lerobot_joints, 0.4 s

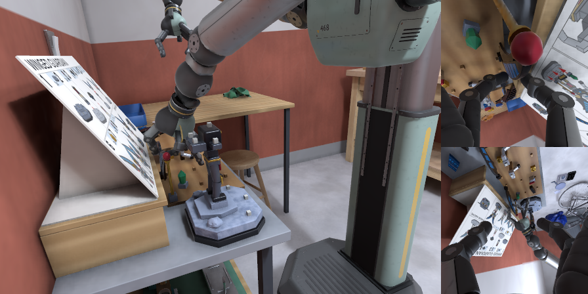R joints 140 72 -126 99 -72 41 -36, 519 -350 346, 17 56 -81, -95 31 1, 65, tips 0 -43 145, 23 101 131, 0 40 147, -23 101 131. L joints 96 22 -119 89 -25 0 -29, 645 -39 107, 32 -53 -79, 92 -3 39, 17, tips 0 18 145, 23 -102 130, 0 -16 147, -23 -103 129. Torso joints 747. Base. Camera 706 629 345, -29 -89 -34, -94 34 -8
{"right_j1.pos": 140.0, "right_j2.pos": 71.9, "right_j3.pos": -125.5, "right_j4.pos": 98.8, "right_j5.pos": -71.8, "right_j6.pos": 41.5, "right_j7.pos": -36.3, "right_grip.pos": 52, "right_thumb_x.pos": 0.0, "right_thumb_y.pos": -42.6, "right_thumb_z.pos": 145.1, "right_index_x.pos": 23.0, "right_index_y.pos": 101.0, "right_index_z.pos": 130.7, "right_middle_x.pos": 0.0, "right_middle_y.pos": 40.2, "right_middle_z.pos": 146.5, "right_ring_x.pos": -23.0, "right_ring_y.pos": 101.0, "right_ring_z.pos": 130.7, "left_j1.pos": 96.5, "left_j2.pos": 21.9, "left_j3.pos": -119.4, "left_j4.pos": 88.9, "left_j5.pos": -25.3, "left_j6.pos": 0.2, "left_j7.pos": -29.2, "left_grip.pos": 13, "left_thumb_x.pos": 0.0, "left_thumb_y.pos": 18.0, "left_thumb_z.pos": 144.9, "left_index_x.pos": 23.0, "left_index_y.pos": -101.9, "left_index_z.pos": 129.5, "left_middle_x.pos": 0.0, "left_middle_y.pos": -16.3, "left_middle_z.pos": 146.8, "left_ring_x.pos": -23.0, "left_ring_y.pos": -102.5, "left_ring_z.pos": 129.0, "t1.pos": 746.9, "forward.pos": 0.0, "left.pos": 0.0, "turn_left.pos": 0.0}

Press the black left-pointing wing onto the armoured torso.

{"right_j1.pos": 140.0, "right_j2.pos": 71.9, "right_j3.pos": -125.5, "right_j4.pos": 98.8, "right_j5.pos": -71.8, "right_j6.pos": 41.5, "right_j7.pos": -36.3, "right_grip.pos": 51, "right_thumb_x.pos": 0.0, "right_thumb_y.pos": -42.2, "right_thumb_z.pos": 145.1, "right_index_x.pos": 23.0, "right_index_y.pos": 103.0, "right_index_z.pos": 129.3, "right_middle_x.pos": 0.0, "right_middle_y.pos": 40.0, "right_middle_z.pos": 146.3, "right_ring_x.pos": -23.0, "right_ring_y.pos": 103.0, "right_ring_z.pos": 129.3, "left_j1.pos": 96.2, "left_j2.pos": 21.9, "left_j3.pos": -119.5, "left_j4.pos": 88.7, "left_j5.pos": -25.1, "left_j6.pos": 0.2, "left_j7.pos": -29.3, "left_grip.pos": 2, "left_thumb_x.pos": 0.0, "left_thumb_y.pos": 11.4, "left_thumb_z.pos": 144.9, "left_index_x.pos": 23.0, "left_index_y.pos": -102.7, "left_index_z.pos": 128.7, "left_middle_x.pos": 0.0, "left_middle_y.pos": -8.4, "left_middle_z.pos": 146.9, "left_ring_x.pos": -23.0, "left_ring_y.pos": -102.6, "left_ring_z.pos": 128.9, "t1.pos": 746.9, "forward.pos": 0.0, "left.pos": 0.0, "turn_left.pos": 0.0}
